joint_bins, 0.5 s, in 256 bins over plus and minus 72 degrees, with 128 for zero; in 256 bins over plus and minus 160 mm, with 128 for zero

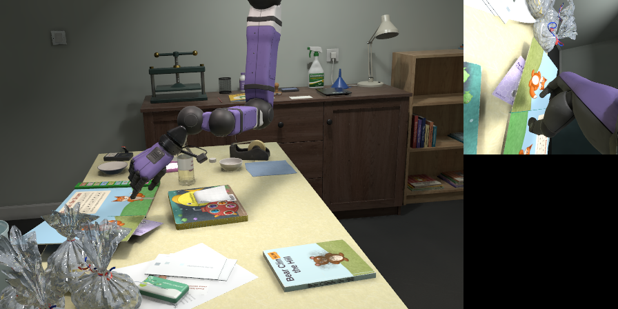R joints -58 7 98 63 -52 -69, 397 286 91, 37 -41 -83, 68 73 -5, 28, tips 15 15 121, 15 80 123, 6 36 86, -9 32 78, -18 32 70. Torso joints 391. Base. Camera 270 1517 541, -9 -95 -28, -99 11 -4

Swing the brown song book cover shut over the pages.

115 141 108 129 134 105 77 128 128 128 128 128 128 128 128 128 128 128 128 128 128 128 128 128 128 128
